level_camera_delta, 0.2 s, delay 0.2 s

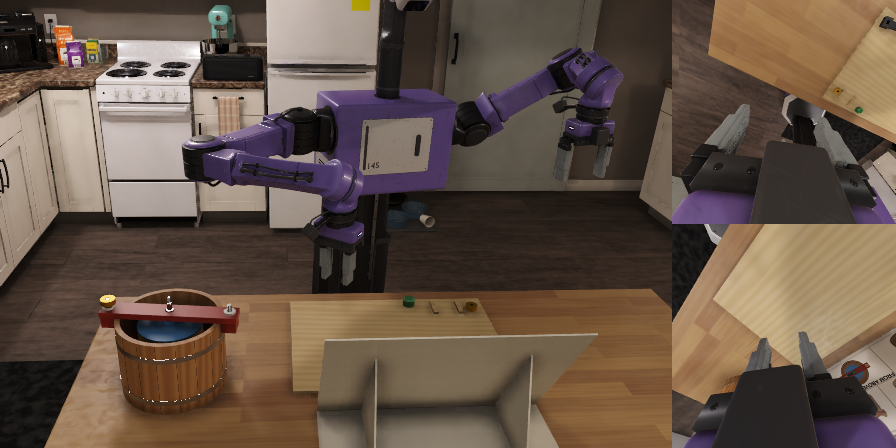R 22 657 1185, 0 100 1, 87 0 -49, 41. L 562 475 1355, 0 100 0, -94 0 -34, 94. Base. Camera 1695, 1 41 91, 100 -3 0

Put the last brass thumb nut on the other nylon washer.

R628530548499406498500 L500500500500500500500 B500500500
